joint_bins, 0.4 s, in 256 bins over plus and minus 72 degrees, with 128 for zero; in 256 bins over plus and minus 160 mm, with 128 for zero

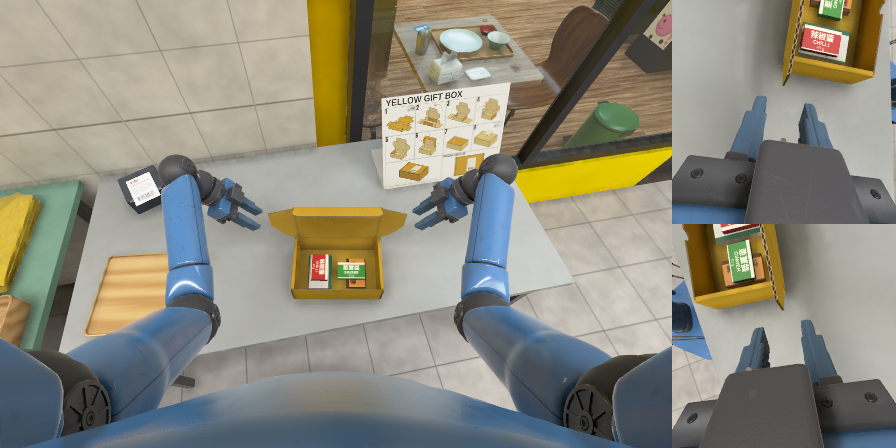R joints 15 22 82 35 -110 -94, 546 -219 966, -1 56 -83, 100 0 -2, 36. L joints 15 21 83 35 -110 -94, 542 218 966, 0 -56 -83, -100 0 1, 36. Torso joints 773. Base. Camera 98 0 1683, 51 0 -86, 1 -100 0

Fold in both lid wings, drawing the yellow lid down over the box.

118 126 131 129 132 137 97 118 127 130 128 132 138 99 128 128 128 128
